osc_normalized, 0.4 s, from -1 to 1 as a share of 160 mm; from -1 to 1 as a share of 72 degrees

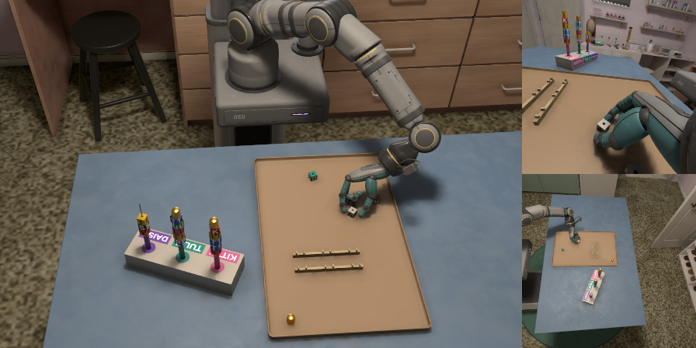R 518 185 856, 53 -24 -81, -41 -91 0, 14, tips 13 21 105, 13 58 106, 6 36 62. Base. Camera 1371 -81 1852, -70 5 -71, 8 100 0

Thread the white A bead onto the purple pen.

[0.000, 0.000, 0.000, 0.000, 0.000, 0.000, 0.96, -0.003, 0.052, 0.000, 0.000, -0.060, 0.001, 0.000, 0.000, 0.000, 0.000, 0.000, 0.000]
